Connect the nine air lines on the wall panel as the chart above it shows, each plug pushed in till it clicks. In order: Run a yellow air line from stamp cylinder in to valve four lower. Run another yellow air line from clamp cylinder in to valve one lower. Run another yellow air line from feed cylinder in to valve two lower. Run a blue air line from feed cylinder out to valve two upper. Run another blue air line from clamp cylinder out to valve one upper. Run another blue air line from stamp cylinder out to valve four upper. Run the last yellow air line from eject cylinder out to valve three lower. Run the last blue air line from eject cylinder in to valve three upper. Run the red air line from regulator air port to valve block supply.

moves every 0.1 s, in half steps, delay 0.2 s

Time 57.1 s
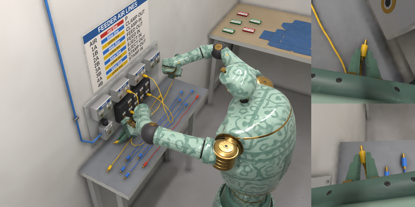C541 R522806667521577560594500467013e579743632 L442828548438576482461490591013e488756493

hold
hold
hold
hold
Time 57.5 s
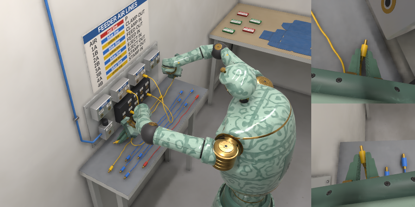C541 R522806667521577560594500467013e579743632 L442828548438576482460490591013e488756493

hold
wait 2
R503500499 L501500498500502500500
R508500490500498500500 L508484490498504499500
R515500478 L515466480496508498500
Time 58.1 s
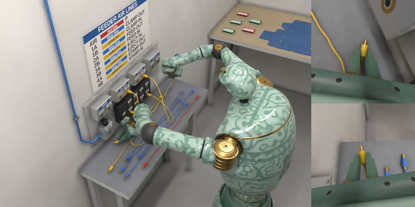C541 R522806667521577560594500467013e579743632 L442828548438576482460490591013e488756493

R518502462500496500500e518498509 L517446464491516496500
R520508450500492500500 L520440452485522494500
R546510441501490498500 L540456445487516495500
R571506436500490500500 L565476440493506497500
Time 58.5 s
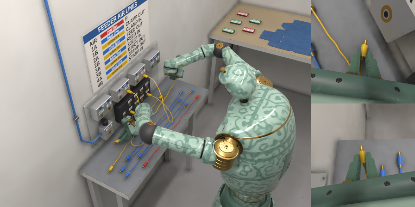C541 R524807662520577561595500469013e582742633 L444822544437576484467493594013e486750487

R587506434498492499500 L578486441
R589506435498492499500 L582490443
R589506435501492498500 L580494442498498499500
R589504435499492497500 L581492440e501484470
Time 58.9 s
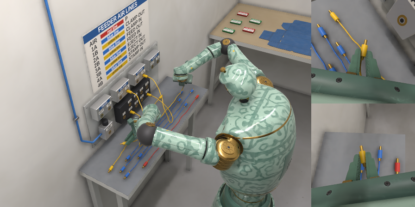C541 R537809649515577563597501476013e592739637 L456815532438577484474499597013e485740476

R589500435498490499500 L580488442
R580492438496486498500 L573478448499502497500
R539464453493478497500 L543454468499510493500
R494436474486472497500 L509428489501520487500
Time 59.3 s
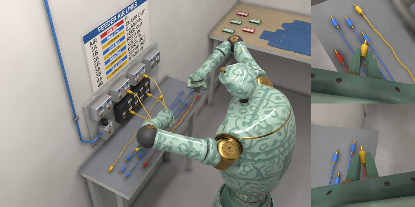C541 R556810635510577563599501484013e602736640 L473814520438577484474499597013e486736469

R467422485484468498500 L488414502501526483500
R461418489484466498500 L481410510501528483500
R459416490484466498500 L480410511502528486500
R455418488484466498500 L480412511502528486500
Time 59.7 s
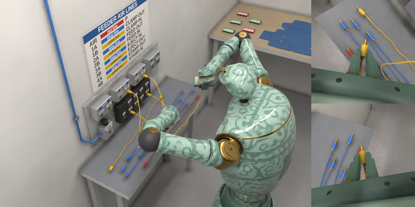C541 R558799628499582558600499504013e611730640 L477800516443582492487501599013e489728456

R446422478487466499500 L478416512501528487500
R436430467491464501500 L476422516502528490500
R425446452495466502500 L477438519503524497500
R418460441498470504500 L478452521503520503500
